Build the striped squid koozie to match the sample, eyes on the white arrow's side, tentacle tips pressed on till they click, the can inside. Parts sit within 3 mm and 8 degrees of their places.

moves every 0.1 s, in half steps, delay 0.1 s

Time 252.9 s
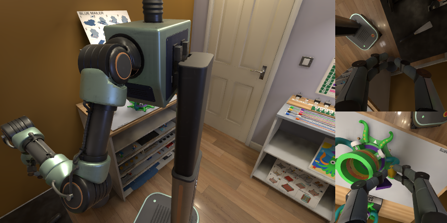C534 R440666544502600507463507407010t500486645i512512646m488512646e511607506 L387652354504600501407504464014t500516645i512485647m488485647e452610314

R503502499
R503500499
R503500499
hold
hold
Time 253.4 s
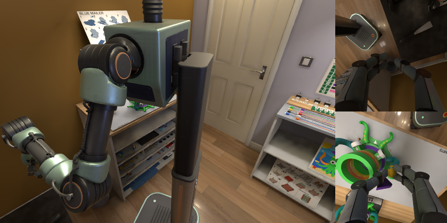C534 R441666543502600507463507407010t500485645i512513646m488513646e512607506 L387652354504600501407504464014t500516645i512485647m488485647e452610314

Rt500510496i500492497m500492497
Rt500501500i500499500m500499500
Rt500499500i500501500m500501500
Rt500498500i500503500m500503500
Rt500497500i500504500m500504500
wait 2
Ri500502500m500502500
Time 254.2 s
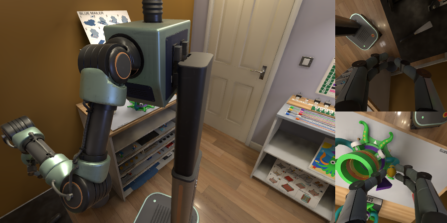C534 R441667544502600507463507407019t500481645i512517647m488517647e512607506 L387652354504600501407504464014t500516645i512485647m488485647e452610314

R503494499i500502500m500502500
R503486499t500499500
R503478499
R501468498
R501466498
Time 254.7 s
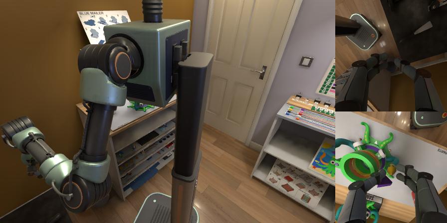C534 R441662543502600507463507407022t500480645i512519647m488519647e513605508 L387652354504600501407504464014t500516645i512485647m488485647e452610314

R502472501
R502484501
R503492499
hold
hold
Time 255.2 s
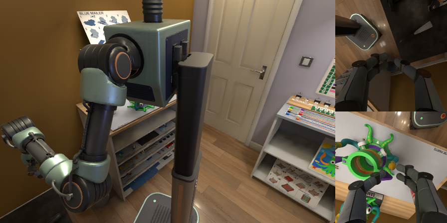C534 R441659543502600507463507407022t500480645i512519647m488519647e513604509 L387652354504600501407504464014t500516645i512485647m488485647e452610314

hold
R494490498t500491500i500509500m500509500
R484482496500498500500t500483500i500517500m500517500
R463482490497494501500t500476500i500524500m500524500
R439488485497488501500t500478500i500522500m500522500
R414494479497480501500t500486500
R398496475496472500500
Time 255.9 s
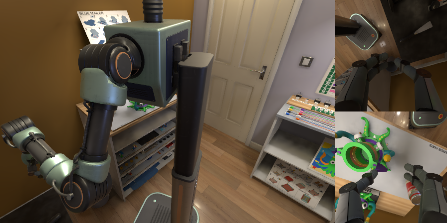C534 R430656541501600505469505405071t500455646i512543647m488543647e498607505 L387652354504600501407504464014t500516645i512485647m488485647e452610314

R394498473496468500500
R394498473496468500500
R406498476497474501500
R420500479497480501500
R438508484499486502500
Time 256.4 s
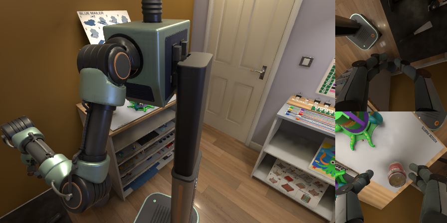C534 R402656534500600501496501400079t500451646i512547647m488547647e470601496 L387653354504600501407504464014t500516645i512485647m488485647e452610313

R457518489499492502500
R477520493500496500500
R493516497
R500508500
hold
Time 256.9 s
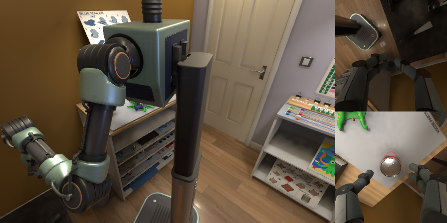C534 R393660532501600500502500400079t500451646i512547647m488547647e463597495 L387652354504600501407504464014t500516645i512485647m488485647e452610313

hold
R506510500
R506522502499500502500
R506530502
R504532501
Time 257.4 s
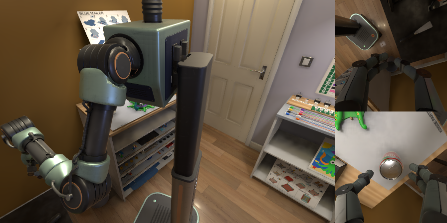C534 R394664532500600500501500400079t500451646i512547647m488547647e463597495 L387652354504600501407504464014t500516645i512485647m488485647e452610313

R503526499
R501516498
hold
hold
hold
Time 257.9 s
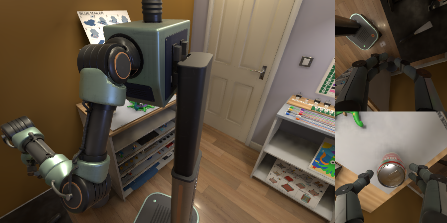C534 R393669532500600500502500400079t500451646i512547647m488547647e463597495 L387652354504600501407504464014t500516645i512485647m488485647e452610313

hold
Rt500506500i500495500m500495500
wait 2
Rt500504500i500495500m500495500
Rt500504500i500495500m500495500
Rt500504500i500495500m500495500
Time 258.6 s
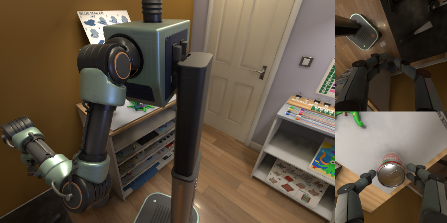C534 R393669532500600500502500400065t500459646i512541647m488541647e463597495 L387652354504600501407504464014t500516645i512485647m488485647e452610313

Rt500505500i500495500m500495500
Rt500505500i500495500m500495500
Rt500504500i500497500m500497500
Rt500512498i500491499m500491499
Rt500521495i500485497m500485497
Rt500523494i500482496m500483496
Rt500524494i500481496m500481496
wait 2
R503492499
R503484499
R502468501
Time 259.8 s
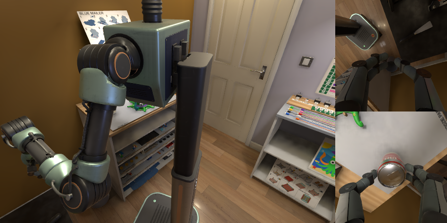C534 R393668532500600500502500400057t500462645i512537646m488537646e463597495 L387652354504600501407504464014t500516645i512485647m488485647e452610313

R504450501
R504420500
R507400505
R516400530
R527414558
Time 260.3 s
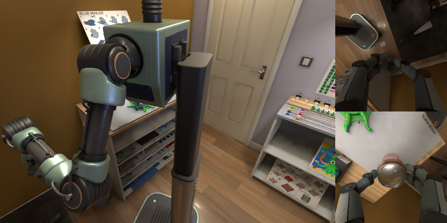C534 R395648535499600500502500400057t500462645i512537646m488537646e466597498 L387652354504600501407504464014t500516645i512485647m488485647e452610313

R537444586500500500500
R548472603
R561488606
R575492594
R596490572
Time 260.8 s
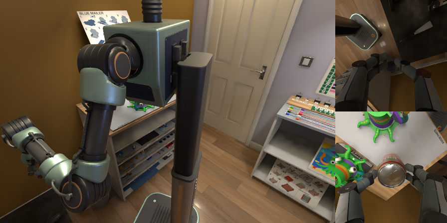C534 R408641561500600500501500400057t500462645i512537646m488537646e473589513 L387652355504600501407504464014t500516645i512485647m488485647e452610313

R611490546502500501500
R616492516
R614492494
R601494484
R586496484
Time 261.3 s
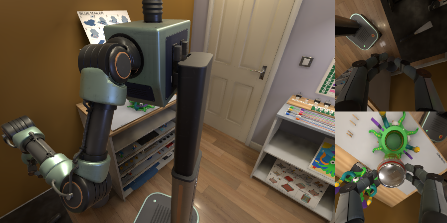C534 R438640566499600501502501400057t500462645i512537646m488537647e506591524 L388652354504600501407504464014t500516645i512485647m488485647e452610313

R561496487
R542498491
R526500493
R517500494
hold
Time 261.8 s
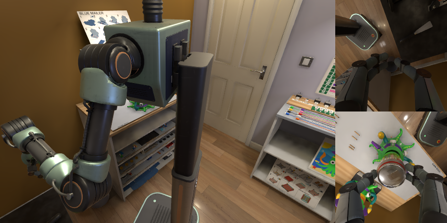C534 R449641564499600501502501400057t500462645i512537646m488537646e520585527 L387652354504600501407504464014t500516645i512485647m488485647e452610314

hold
hold
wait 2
R501494496
hold
hold
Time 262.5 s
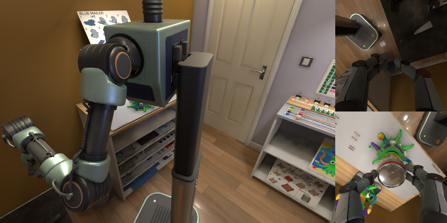C534 R449641564499600500501500400057t500462645i512537646m488537646e520585527 L387652355504600501407504464014t500516645i512485647m488485647e452610314

hold
R501496496
R501500496
R501502496499500502500
R503504497
R503504497500500500500
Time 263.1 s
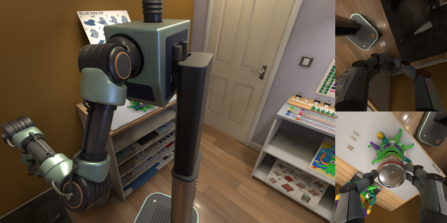C534 R449642564499600500501500400057t500462645i512537646m488537646e520585527 L387652354504600501407504464014t500516645i512485647m488485647e452610314

R501506496
R501508498
R501514498
R501526496
R501540496
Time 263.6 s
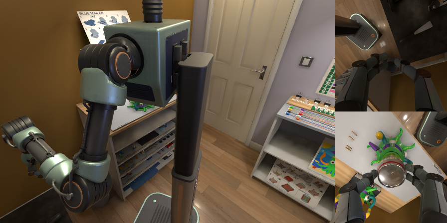C534 R449647564499600500501500400057t500462645i512537646m488537646e519588525 L387652354504600501407504464014t500516645i512485647m488485647e452610314

R501544496
R501542498
R501544496
R501542496
R503530497
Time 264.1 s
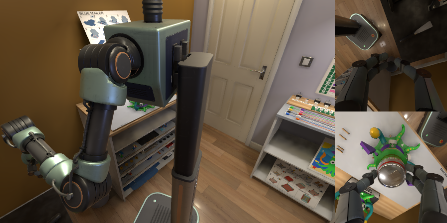C534 R449660564499600500501500400057t500462645i512537646m488537646e516594520 L387652354504600501407504464014t500516645i512485647m488485647e452610314

R503518499
R501510498
R501504496
R501498498
R503496499
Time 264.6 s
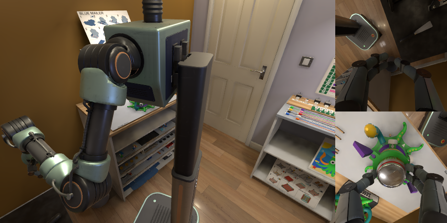C534 R449664564499600500501500400057t500462645i512537646m488537646e515596519 L387652354504600501407504464014t500516645i512485647m488485647e452610314

hold
hold
R501496498t500518497i500486498m500486498
Rt500506499i500495499m500495499
R501496496t500499500i500501500m500501500
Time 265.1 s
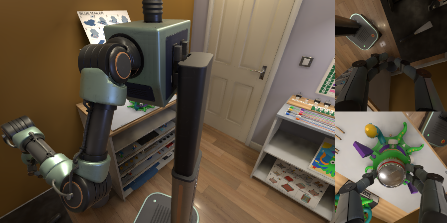C534 R449665564499600500501500400058t500462645i512537647m488537647e514596519 L387652354504600501407504464014t500516645i512485647m488485647e452610314

Rt500498500i500502500m500502500
Rt500498500i500503500m500503500
hold
hold
R503490499
